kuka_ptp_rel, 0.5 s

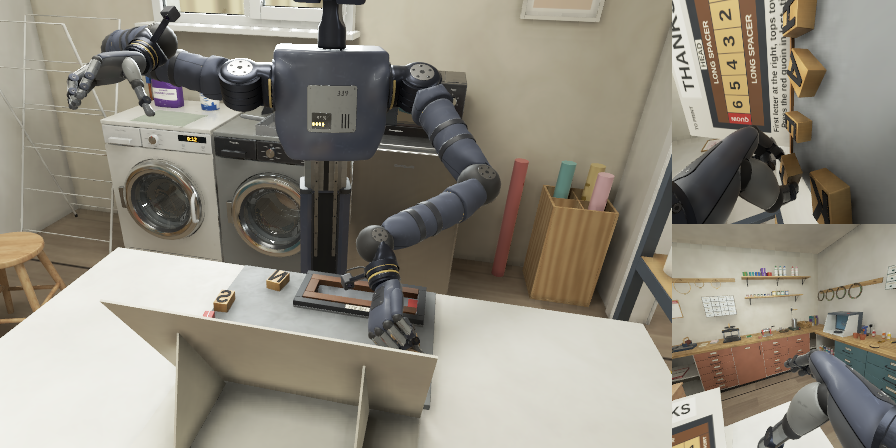R joints 63 111 -38 141 -127 61 -64, 443 -404 431, 74 21 -64, 51 -80 33, 96, tips 15 -12 123, 21 106 124, 4 106 125, -13 107 122, -28 104 102. L joints 60 20 -83 79 3 -68 24, 682 113 47, 44 61 -65, -81 58 -1, 15, tips 15 -24 124, 16 -66 125, 7 -44 72, -10 -40 63, -21 -39 58. Torso joints 757. Base. Camera 1309 -81 627, -89 8 -45, 7 100 3

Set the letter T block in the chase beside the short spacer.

R: PTP_REL {A1 -0.07, A2 -0.07, A3 -0.20, A4 -0.08, A5 -0.23, A6 -0.11, A7 0.06}
L: PTP_REL {A1 0.38, A2 9.80, A3 -2.89, A4 20.72, A5 2.97, A6 4.69, A7 -7.04}
L: GRIP(0.2)
L: SET_thumb({thumb_x 0.0, thumb_y -1.0, thumb_z -0.1})
L: SET_middle({middle_x 0.1, middle_y -0.2, middle_z -4.4})
L: SET_ring({ring_x 0.1, ring_y 0.1, ring_z -4.5})
L: SET_little({little_x 0.5, little_y -0.1, little_z -3.6})
